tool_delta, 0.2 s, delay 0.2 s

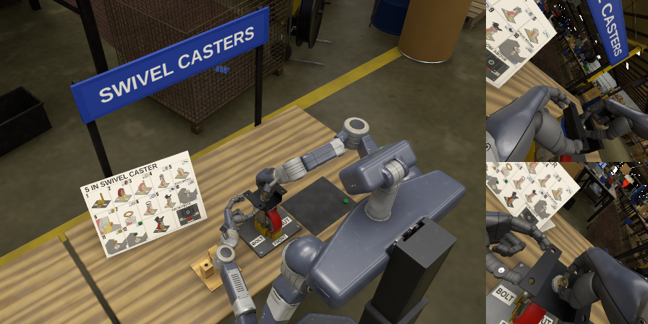R 72 1268 1064, 0 100 0, -69 0 72, 6, tips 14 32 124, 16 61 125, 6 45 63, -10 42 56, -22 41 51. L 9 1267 1010, 76 0 64, 64 -10 -76, 70, tips 15 -4 124, 24 -89 126, 7 -89 125, -10 -40 66, -21 -39 59. Base. Camera 1472, -1 72 70, 100 1 0

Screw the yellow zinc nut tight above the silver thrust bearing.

R501499501500499609494t502511497i501490497m500500500r500501500l500500500 L500500500500500500499t500500500i500500500m500500500r500499500l500500500 B500500500
